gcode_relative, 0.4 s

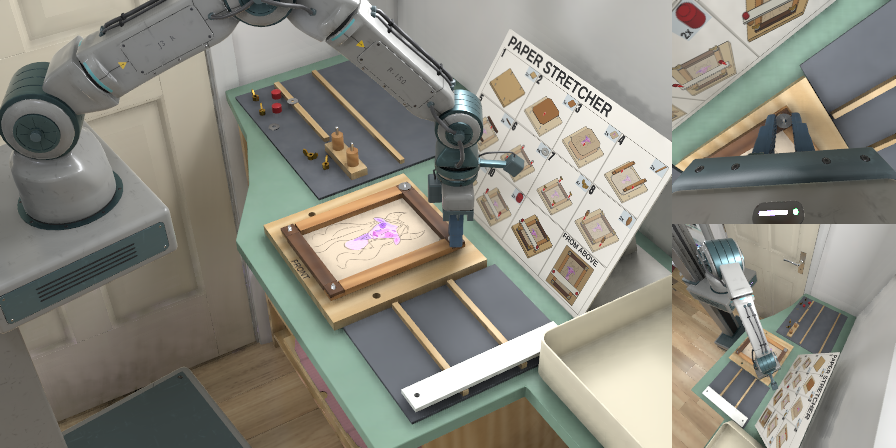R 554 -352 49, -1 0 -100, -62 -79 0, 20. Base. Camera -226 -1227 1065, 41 65 -64, 81 -58 -7

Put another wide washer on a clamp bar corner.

G91 G1 X0.0 Y0.0 Z0.0 A0.0 B0.0 C0.0 S31.9
